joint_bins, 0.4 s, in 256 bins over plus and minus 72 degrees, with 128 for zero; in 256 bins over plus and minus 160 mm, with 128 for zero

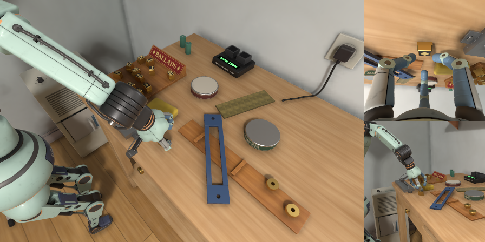R joints 49 25 92 37 53 -150, 438 -356 1043, 40 14 -91, 13 97 21, 40, tips 0 -28 147, 24 14 147, -25 14 146. Torso joints 277. Base. Camera 270 -696 1577, 36 52 -78, 82 -57 0

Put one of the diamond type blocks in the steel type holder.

127 130 130 130 124 126 73 128 128 128 128 128 128 128 128 128 128 128 128 128
